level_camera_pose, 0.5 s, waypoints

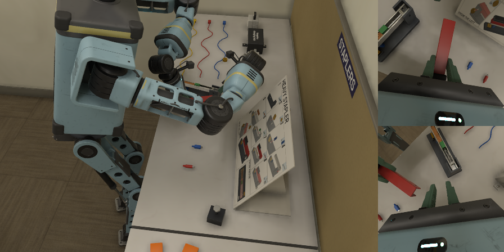R 141 958 1144, -43 84 34, 61 -1 79, 25. L 1 966 1078, 49 87 4, 14 -3 -99, 27. Base. Camera 1087, 0 72 70, 100 0 0
R535739536457584534561499579025 L500742520549587504514497401027 B500500500

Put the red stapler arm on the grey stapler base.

R542737505473592528572500569038 L503724533547588495499495400017
